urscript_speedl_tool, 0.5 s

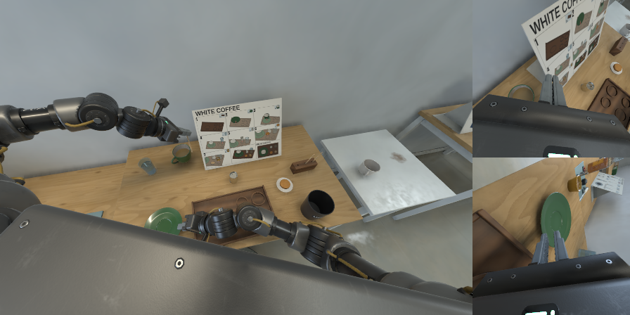R -204 646 134, -80 60 6, -59 -80 5, 12. L -202 470 463, 50 70 50, 70 0 -71, 1. Base. Head 11 54. Camera 1565, 0 81 58, 100 0 0

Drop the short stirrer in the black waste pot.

speedl(in_tool([0.000, 0.000, 0.000, 0.00, 0.00, 0.00]), a=5) # right
rq_move(226) # right
speedl(in_tool([0.075, 0.223, 0.049, -0.28, -0.01, 0.28]), a=5) # left
rq_move(255) # left
set_base([0.000, 0.000, 0.000])
set_head([0.00, 0.00])
